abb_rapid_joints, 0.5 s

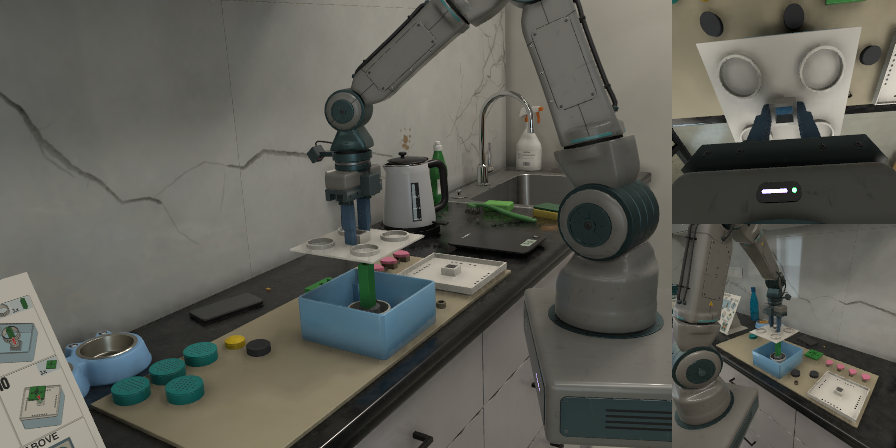R joints 36 13 25 117 -7 52 18, 460 -100 204, 0 0 -100, -42 -91 0, 33. Torso joints 554. Base. Camera 260 975 506, 21 -95 -25, -98 -20 -7
MoveAbsJ [36.3,13.3,25.1,116.8,-7.1,51.5,17.7], vmax, fine, tool0;
g_MoveTo 33.4;
Set_torso [553.8];
Set_base [0.0,0.0,0.0];

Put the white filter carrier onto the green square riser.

MoveAbsJ [39.8,16.4,26.3,119.7,-10.1,46.3,17.6], vmax, fine, tool0;
g_MoveTo 20.9;
